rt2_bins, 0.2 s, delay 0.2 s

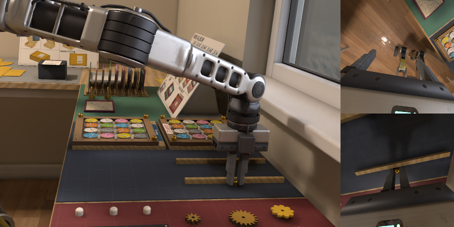R 440 -548 19, 0 0 -100, 84 -55 0, 13. L 325 240 249, 0 0 -100, 0 -100 0, 110. Base. Camera -228 -1014 384, 67 69 -27, 73 -68 7

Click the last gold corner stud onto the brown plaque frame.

0 116 155 140 128 128 128 241 128 128 128 128 128 128 0 128 128 128
